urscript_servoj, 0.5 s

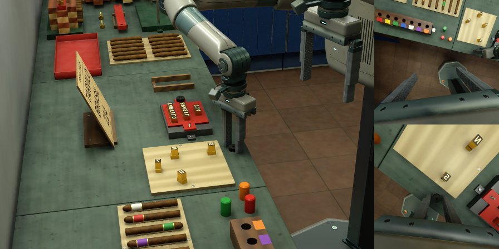R joints 93 27 -108 120 -96 74 85, 480 -80 14, 0 0 -100, 16 -99 0, 38. L joints 120 51 -89 120 119 -101 72, 460 250 325, 0 0 -100, 0 -100 0, 128. Torso joints 704. Base. Camera 1361 1184 921, -44 -76 -48, -86 51 -3
servoj([1.6282, 0.4651, -1.8927, 2.0985, -1.6788, 1.2922, 1.4787]) # right
rq_move(179) # right
servoj([2.0925, 0.8891, -1.5564, 2.0941, 2.0700, -1.7596, 1.2568]) # left
rq_move(0) # left
set_torso([0.704])
set_base([0.000, 0.000, 0.0000])

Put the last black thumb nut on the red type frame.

servoj([1.6275, 0.4693, -1.8922, 2.1017, -1.6842, 1.2891, 1.4793]) # right
rq_move(255) # right
set_base([0.000, 0.000, 0.0003])
